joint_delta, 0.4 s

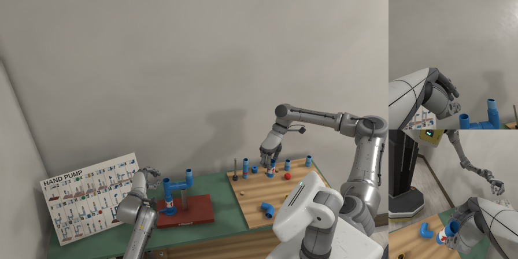R joints 66 85 -65 94 133 -76 -76, 563 -423 248, -1 0 -100, -8 100 0, 25, tips 15 28 134, 26 69 136, 7 69 135, -11 47 60. L joints 47 38 -41 98 50 -21 42, 764 31 298, 26 -76 -59, -76 22 -61, 12, tips 16 -37 134, 26 -64 135, 6 -65 135, -11 -44 71. Torso joints 720. Base. Camera -209 504 1300, 67 -46 -58, -60 -80 -6

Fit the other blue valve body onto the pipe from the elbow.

R570448489533451584699485t502522494i498487496m500492497r500500500 L499500500500499500500501t500500500i500500500m500500500r500500499 T501 B500500500
